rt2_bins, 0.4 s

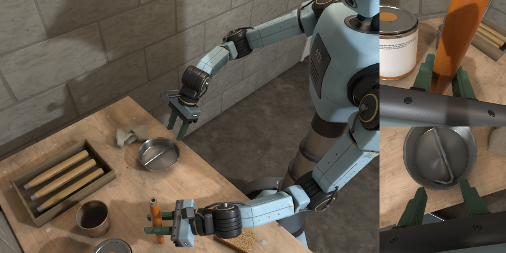R 515 17 110, 32 25 -91, 61 -79 0, 51. L 552 362 107, 96 -5 -28, -5 -100 1, 26. Camera 423 739 873, 4 -70 -71, -100 -5 0

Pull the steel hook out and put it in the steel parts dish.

0 100 106 157 123 133 128 127 128 128 124 128 128 128 255
